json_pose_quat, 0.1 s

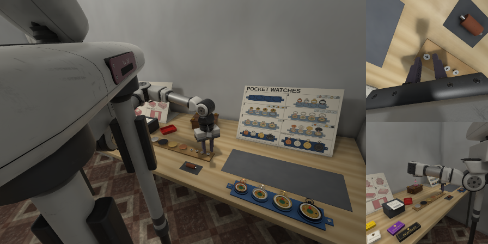R 375 -397 45, 0 0 -100, -18 98 0, 26. Base. Camera -292 -298 548, 89 1 -45, -5 -99 -11
{"arm": {"position": [0.375, -0.397, 0.045], "rotation": [0.000, 0.092, -0.996, -0.001], "gripper": 0.026}, "base": [0.000, 0.000, 0.000]}

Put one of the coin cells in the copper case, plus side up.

{"arm": {"position": [0.375, -0.397, 0.035], "rotation": [0.000, 0.092, -0.996, 0.000]}}
